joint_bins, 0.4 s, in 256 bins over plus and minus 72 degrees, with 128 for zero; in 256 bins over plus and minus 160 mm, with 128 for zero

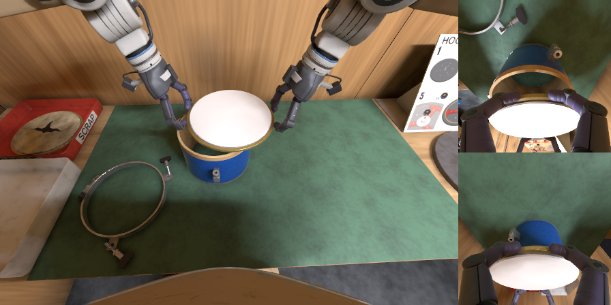R joints 117 22 -104 87 -66 30 -15, 446 -109 164, 1 34 -94, -100 4 1, 42, tips 0 -29 130, 0 30 130. L joints 116 20 -104 82 -67 32 -22, 452 111 163, -1 -34 -94, 100 -4 0, 41, tips 0 29 129, 0 -29 130. Torso joints 424. Base. Head 0 53. Camera 104 4 484, 59 0 -80, 0 -100 0

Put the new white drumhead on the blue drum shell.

128 128 128 128 128 128 127 77 128 128 128 128 128 128 128 127 128 127 128 128 128 77 128 128 128 128 128 128 128 123 147 133 128 128
